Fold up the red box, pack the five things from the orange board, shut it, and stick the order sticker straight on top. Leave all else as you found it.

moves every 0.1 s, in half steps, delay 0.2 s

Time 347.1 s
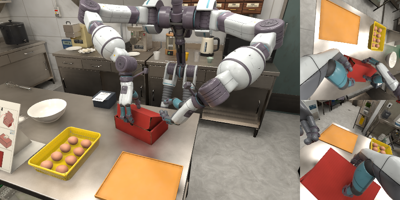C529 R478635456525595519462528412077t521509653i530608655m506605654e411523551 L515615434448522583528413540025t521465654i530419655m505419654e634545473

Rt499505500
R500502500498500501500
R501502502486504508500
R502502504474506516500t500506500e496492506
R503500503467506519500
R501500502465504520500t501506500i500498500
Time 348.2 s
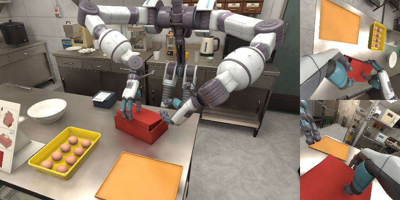C529 R477635456507598484455489411066t521516653i530603655m506602654e409526553 L515615434448522583528413540025t521465654i530419655m505419654e634545473

R503522501522494490500t501509499i500493499m500495499e500502500
R498516496530494485500t501509499i500493500m500494500e499500503
R498514496530498483500t500510498i500493499m500494499
R498508496517500488500t500509499i500493500m500494500
Rt500509499i500493499m500493500
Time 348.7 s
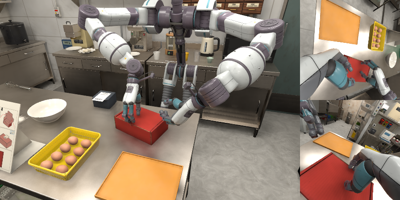C529 R478641457513599496459502409045t522528652i530593654m506595653e409530553 L515615434448522583528413540025t521465654i530419655m505419654e634545473

Rt499491502i500502501m500499502
R502508504502500499500
hold
Rm500502502
R500498504
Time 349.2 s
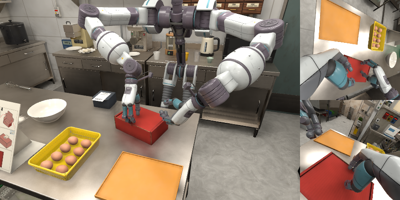C529 R478640456515599501459507409044t521526653i530591655m506591653e409529553 L515615434448522583528413540025t521465654i530419655m505419654e634545473

R497460508m500502502 L499500498
R487422516e481446532
R466408537e466434558
R447426564m500499499e452446582
R434444579e444460598
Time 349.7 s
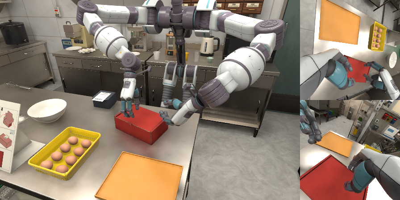C529 R476630458516599501459507409048t521524653i530592655m506593655e407524556 L514615434448522583528413540025t521465654i530419655m505419654e634545473

R428452581e447468604
R427454579e446482613
R437458571e448508612
R461472545e466520573
hold
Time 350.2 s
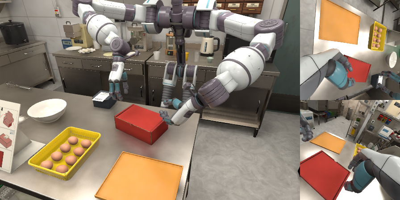C529 R459616478516599500459507409047t521524653i530592655m506592654e394515581 L514615434448522583528413540025t521465654i530419655m505419654e634545473

hold
hold
hold
hold
R497500503
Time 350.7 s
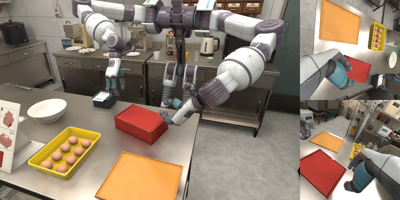C529 R456614481516599501459508409047t521524653i530592655m506592654e389517590 L515615434448522583528413540025t521465654i530419655m505419654e634545473

R497500503
hold
hold
hold
hold
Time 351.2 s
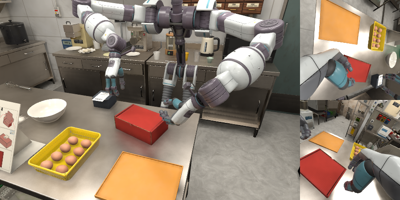C529 R456614482516599501459508409047t521524653i530592655m506592654e389517590 L514615434448522583528413540025t521465654i530419655m505419654e634545473

Rt501499500i500503500m500499499
Rt500490502i498513502m500487493
Rt500477501i495522501m501470472
Rt500469499i493530498m502465450
Rt501476498i494522497m502477452
Rt500483497i496515497m501492471
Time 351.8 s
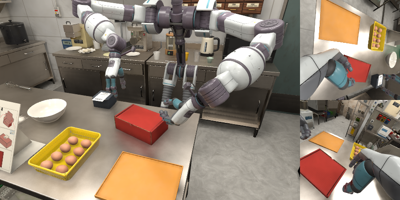C529 R456614482516599501459508409059t521509655i527609657m506569637e389517590 L515615434448522583528413540025t521465654i530419655m505419654e634545473

Ri498507498m501499487
Rt500496499m500500494
Rt500501500i500499500 Lt500498500i500501500
R488500507502508495500t500508501i500498501m500500498 L497500503494508502500t500495500i500504500m500504500
R469502518504520485500t500511501i500496501 L494502507488520507500t500494500i500506500m500505500
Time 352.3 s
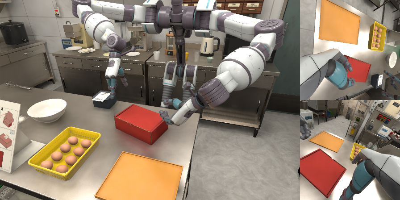C529 R456614482516599501459508409083t521487652i521627653m508554594e389517590 L515615434448522583528413540025t521465654i530419655m505419654e634545473

R452502525508528479500t500512500i500494500 L490502511481528512500m500505500
R446502527509530476500t500511500i500491500e484508553 L488502514480532513500t501496499m500501500
R448500525508530477500t500511500i500490500e485506552 L488502514479532511500t501492498i500505499m500502499
R450500526508530477500t500511500i500490500e487508551 L490500511481530511500t500500499i500501500m500501500
R451504528509532476500t500511500i500490500 L493504514481530511500t500502500
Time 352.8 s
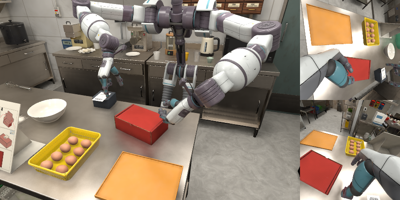C529 R447614487531595502444520419062t521503653i522617655m508554593e386520599 L513616436464530588543421544013t521458653i530425655m505424654e631547472

R450502526509532476500t500512500i500489500 L490500513481532512500
R451504528510530478500t500511500i500489500 L490500513481532512500t500502501i500499500e478498494
R452504530508530479500t500509500i500489500 L489502516481532511500
R449502528508530479500t500508500i500489500 L489500516479532511500
R449506528508530477500t500508500i501489500e494512551 L489500516481532512500
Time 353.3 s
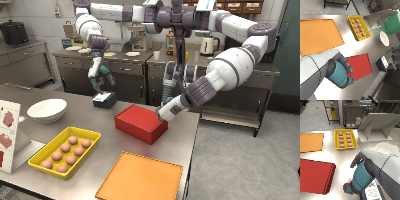C529 R435615494549587498431538439037t521520653i522600655m508554593e383523612 L512617440485543589562434542012t521458653i530426655m505425654e625548470

R451508528508530477500t500501500i500496500 L491502515481530512500
R451510528510532478500t501511498i502488498m500500497 L493502514481530512500
R452510530510530478500t500499500i500498500m500501500 L492502517481532511500
R454512529508530477500t500502500i500498500m500500501 L491500515481532511500
R452516530508530477500t500505500i500495500m500500501 L489500516481530511500e490492498
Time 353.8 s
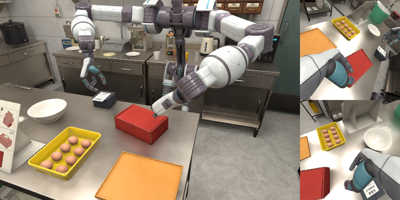C529 R423616501564576488426556463019t522530652i523586654m508554591e381527625 L511617443503557582579449533013t521459653i530426655m505425654e622548470

R452518530510532478500t501516497i502484497m500500496 L492500517480530513500e495492498
R452518530510530478500t500499500i499500500m500500501 L493500518481532512500
R454522529508530479500i499507501m500500502 L494500516481532512500
R454528531508530477500m500500503e502512534 L492502517481532511500
R452528530508532477500 L492502517479530511500
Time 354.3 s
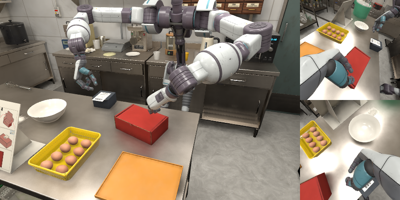C529 R411619508573563475433573487010t522536652i523579653m509554591e381532635 L509618447518572567591462517013t521459653i530426655m505425654e620547469

R452530530508530477500 L493500518481530512500
R453534531510530478500 L495504519481532512500
R454534531510530478500 L495502518481532511500e499494498
R456534530508532479500 L495500518481530511500e502490499
R454538531508532477500 L495502518481530512500e504494500
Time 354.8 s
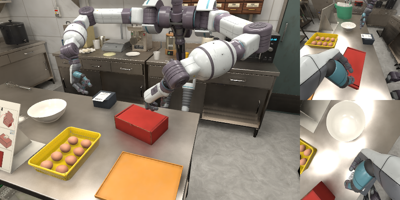C529 R399626514576550458448585509021t521529653i522587655m509554593e381536643 L508619451526584547596473496013t521459653i530426655m505425654e619547469

R454534531508530477500 L495500518481532512500
R466528523506522484500 L495502518481532512500
L495502519481530511500
R498502501502504499500 L497502519479530511500
L497502519480532513500
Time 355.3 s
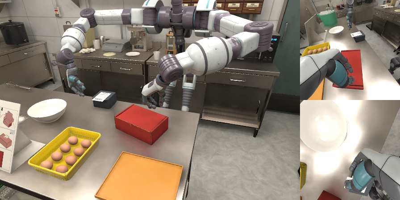C529 R389634521572540443468592525021t521529653i522587655m509554593e382540648 L506620454526593524594481473013t521459653i530426655m505425654e620546469

L497504519481532512500e507498501
L497504519481530511500e507496501
R498500501 L495502519481530511500e510496502
L497504519481532512500e510502502
L499504513486524508500
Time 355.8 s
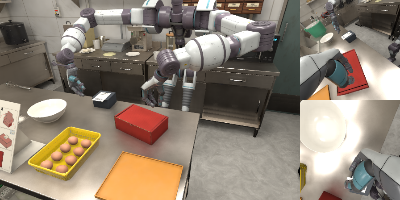C529 R389634520571541443468591525021t521529653i522587655m509554593e382540648 L505621458520598500586483452013t521459653i530426655m505425654e622545470

L501502506
L500500500498502501500
hold
hold
hold
hold
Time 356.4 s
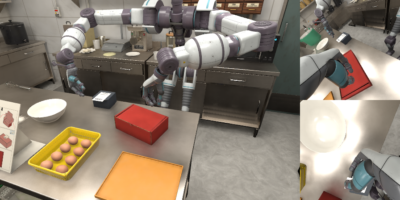C529 R389634521571541443468591526021t521529653i522587655m509554593e382539648 L505622460514598489579482442013t521459653i530426655m505425654e624545470

R501498497 L498498501
hold
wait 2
R506512498498486494500
R510522493496472491500
R513530490495466489500e493508438
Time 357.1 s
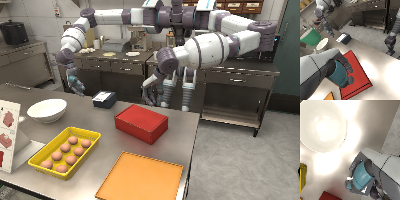C529 R389634520571541443468591526021t521529653i522587655m509554593e382539648 L504622460514598489579482442013t521459653i530426655m505425654e624545470

R512530488495464489500
R513530490495464489500
R514530492495466489500
R518528490495466489500
R524528490496468491500
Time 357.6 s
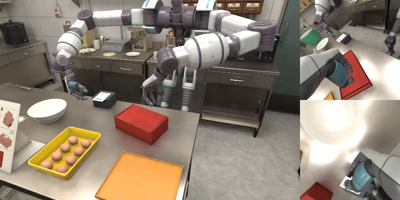C529 R393640519588532464471595513021t521529653i522587655m509554593e381542634 L504622460514598489579482442013t521459653i530426655m505425654e624545470

R538522488497476493500
R550514489498486496500e502504473
R554506490e501496491
R550504494e500496500
R530502498500500500500e500498500
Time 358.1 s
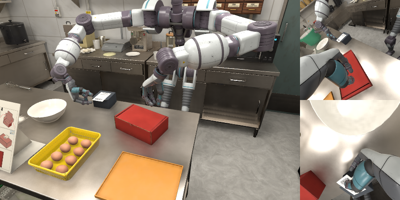C529 R401646517596524485476597504021t521529653i522587655m509554593e381547621 L504622459514598489579482442013t521459653i530426655m505425654e624545470

R511500500
hold
R500502500t500501500i500499500
Rt500504500i500495500
hold
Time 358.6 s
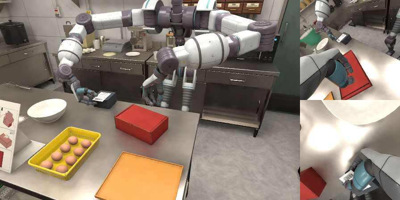C529 R408647517596524486476597504021t521529653i522587655m509554593e381546621 L504622460514598489579482442013t521459653i530426655m505425654e624545470

Rt500504500i501495500
Rt500503500i501495500
Rt500503500i501495500
Rt500503500i500495500
Rt500503500i500495500
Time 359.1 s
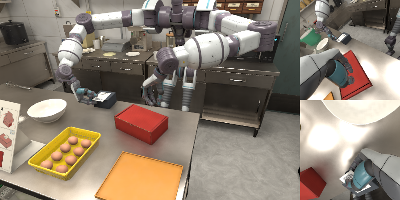C529 R408647516596524486476597504014t522533653i523581655m509554593e381546621 L504621460514598489579482442013t521459653i530426655m505425654e624545470

Rt499503500i500495500
Rt500503500i501495500
Rt500503500i501495500
Rt500504500i501495500
Ri500495500
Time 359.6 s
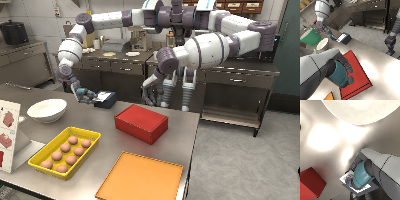C529 R408647516596524486476597504006t521537653i524573655m509554593e381546621 L504621460514598489579482442013t521459653i530426655m505425654e624545470

Rt500504500i500495500
Rt500504500i500496500
Rt500504500
Rt499504501
Rt500504500i500499500
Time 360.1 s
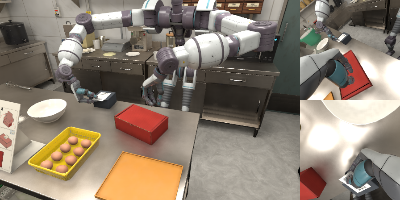C529 R408647516596524486476597504000t522542653i525567655m509554593e381546621 L504622460514598489579482442013t521459653i530426655m505425654e624545470

Rt500505500
hold
Rt501504499i501495499m500500499
Rt501507497i502491497m500500496
Rt501509496i502489496
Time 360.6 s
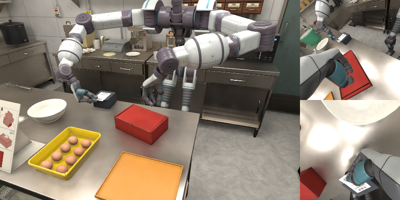C529 R408647516596524486476597504000t521547654i525566655m509554593e381546621 L504622460514598489579482442013t521459653i530426655m505425654e624545470

R499498498m500500496
R499488498t501510497i501491497m500500496
R499476498m500500496
R502454495m500500496
R509438490500502500500m500500496
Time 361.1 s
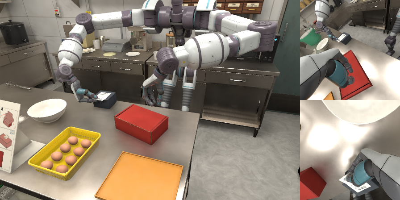C529 R408646517596524486476597504000t521548653i525564655m509554588e381546621 L504622460514598489579482442013t521459653i530426655m505425654e624545470

R527430477500504500500m500500496
R546432465500504500500m500500496e499472498
R563436449500506500500e500472485
R572444440499508498500m500501497e502476473
R579456435499510498500e503482466
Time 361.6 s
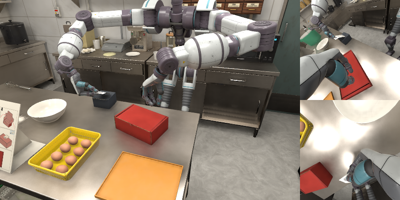C529 R413631512596524483476597504000t521548653i525564655m509554582e381541624 L504621460514598489579482442013t521459653i530426655m505425654e624545470

R582460432500510500500e504482459
R584470433500510500500e506484447
R586480432500510500500e508488442
R587488430500512500500e511488434
R587496430500512500500e514490431
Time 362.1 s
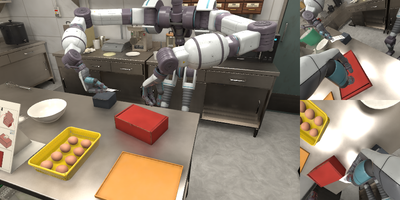C529 R433620496594524476477597506000t521548653i525564655m509555579e382536614 L504622460514598490579482442013t521459653i530426655m505425654e624545470

R587502430500512500500e517492427
R587504430500512500500e521492423 L496502502
R588512432500512500500e525494417 L477514518
R586520432498512501500e529496416 L456528534
R583534434498512501500e533504414 L445538543
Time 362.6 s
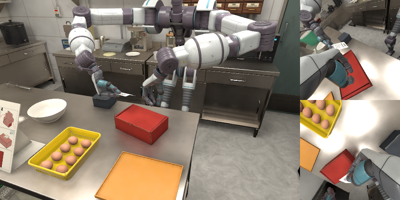C529 R455618477591524467477597509000t521548653i525564655m509555579e386533596 L504622460514598489579482442013t521459653i530426655m505425654e623545470

R577540436500510500500e537508414 L446532541
R565548448500510500500e536514426 L464520527
R548554464e529520442 L488510512501500502500
R525552483t504507498
R508548494 L503500501
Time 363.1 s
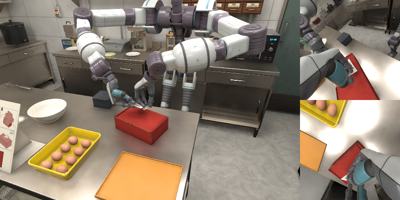C529 R476627461588524460478597510000t520549652i525565655m509555579e394535574 L493629469515598490579482442013t521458653i530426655m505426654e613548468

R497530499
R498512501500502500500
hold
R500500500
hold
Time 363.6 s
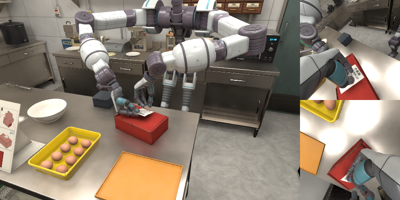C529 R479636458588524458479597510000t521549652i525564655m509555579e397540570 L493629469514599490579483442013t521458653i530426655m505426654e613549468

hold
R498486501
R498470501500502500500
R494468501500508500500
R491480499500514500500
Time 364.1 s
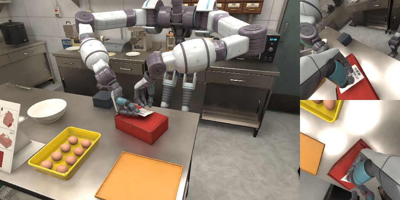C529 R479636458587524458479597511000t521549652i525564655m509555579e397539570 L493629469514599490579483442013t521458653i530426655m505426654e613549468

R488498498500516500500
R488510498500516500500
R493524499
R497530499500504500500
R500524500
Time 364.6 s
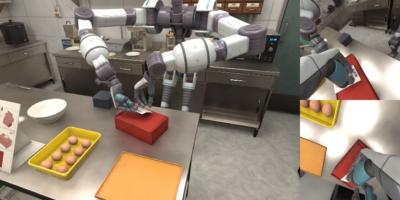C529 R477632458582524449480597513000t521549652i525564655m509555579e396534571 L493629469514599490579483442013t521458653i530426655m505426654e613549468

hold
R500500500
hold
L500504500
L500526500
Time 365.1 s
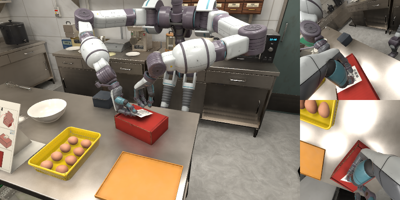C529 R476636457581524447480597513000t521549652i525564655m509555579e396536571 L493629469514599490579483442013t521458653i530426655m505426654e613549468

L503546501
L503550501
L502536499e496512502
L500528500
L500524500
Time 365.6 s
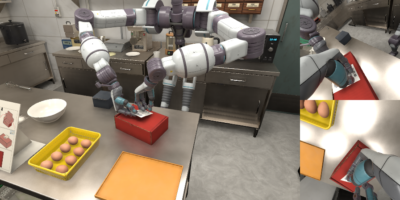C529 R476636457581524447480597513000t521549652i525564655m509555579e396536571 L493635469514599490579483442013t521458653i530426655m505426654e613553469

hold
hold
L502508499i500498501
Li500497501
Rt503505499i501493498
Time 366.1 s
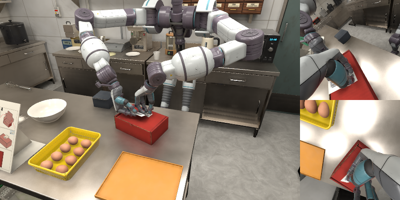C529 R476636458581524447480597513000t521549652i525564655m509555579e396536571 L493640469513599490580483442011t521458653i530427654m505426654e612554469

R499492498t501502499i500498499 Lm501499501
R497486497t500499500i500501500 Li500496502
R487486490e500490500 L504508498i501495502
R475490482t501500500i500502500
R464490476t501499500i500502500 Li501495501m500498501
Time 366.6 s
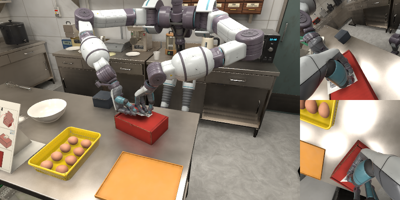C529 R476635458581524447480597513000t520548653i525564655m509555579e396535571 L493640469513599490580483442011t521459653i530428654m506426654e612555469

R454488479t501502500i500499500 Li500495501
R438478498t502499500i499508501 Lm499499500
R425466519t502494500i499510499m500499503 L502508499i500495501
R417456536t502488500i498517499m500500507e467484571 L494508492
R418452542t500486500i497524497m500500507e469480574 L487508480
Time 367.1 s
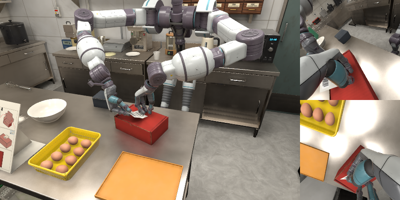C529 R467632454581524447480597513000t520547653i525565655m509555579e394537574 L493640469513599490580484442012t521459653i530427654m506425655e612555469

R419450544t500487500i497528496m500500505e471480578 L480506469
R419454544t500488501i497525496m500500503e473484579 L477506466i500495501
R417454545t500489500i498519496m500500506 L476508465
R422454542t500489500i498515498m500500506 L476506465
R450470526t500488500i499511499 L476506465
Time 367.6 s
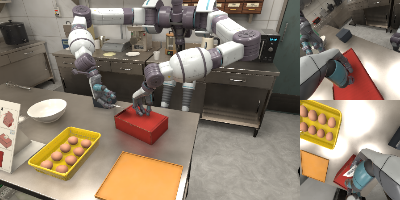C529 R446620465581524447480597513026t521530653i521598651m509555587e387532593 L489640464513599490579483441013t521459653i530425654m505425655e608555468

R482490508t500488500i500508500 L476506465i499496502
R499502498t500489500i501506501 L476506465e467498499
Ri501503503 L479506466i499498501
Rt500498500i501500503 L485506476
Ri500496503
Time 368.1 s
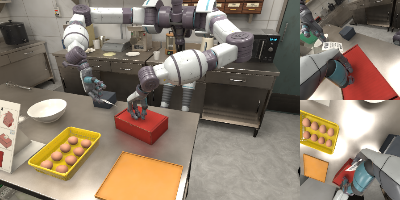C529 R435613471581524447480597513052t522512653i520616650m509555592e384531603 L483640456514599491579484441013t521459653i530425655m505425655e600557468

Ri500493503
Ri500492502 Li500497501
Ri501492502
Ri501494501
R499502498i501495500
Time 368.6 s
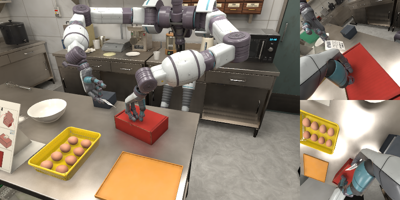C529 R435613471581524447480597513052t522510653i521611655m509555592e384531603 L481640453514599490579483442013t521459653i529425655m505425655e598557468

R498502496i500497500
hold
R499502498
Ri500500499
hold
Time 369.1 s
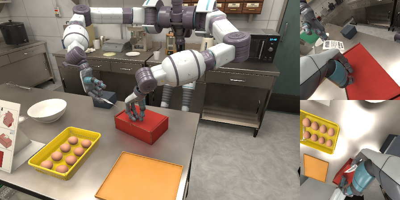C529 R435613471581524447480597513048t522510653i522604655m509555592e384531602 L481640453513599490579483442013t521459653i530425655m505425655e598557468

hold
Ri499501500
Ri499501500 Li500498500
Ri499501500
Ri500501500
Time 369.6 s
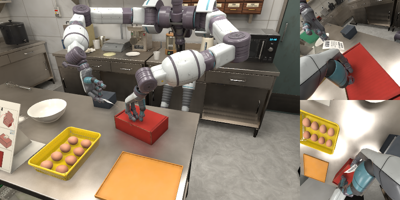C529 R435613471581524447480597513048t522510653i522604654m509555592e384531602 L481640453513599490579483442013t521459653i530425655m505425655e598557468

hold
hold
hold
hold
L505480496
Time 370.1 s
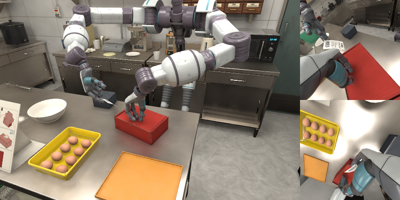C529 R435613471581524447480597513049t522510653i521605654m509555592e384531602 L481640453513599490579483442013t521459653i530425654m505425655e598557468

L513458499
L539448505i500501500
L568460516e572470500
L587468519e589472503
R504498500i501501500 L589468520i500501500e591476509
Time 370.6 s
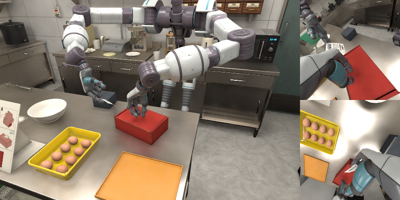C529 R435614470581524447480597513049t522510653i521605654m509555592e384531602 L486633454514598489579483442014t521459653i530424655m505425655e602554468

R515492496 L589472520e591482513
R527488493499498498500i501500500 L582472519e582482515
R537486490499496498500 L554484514
R541488489499496498500e507486480
R547492484499496498500 L500500500
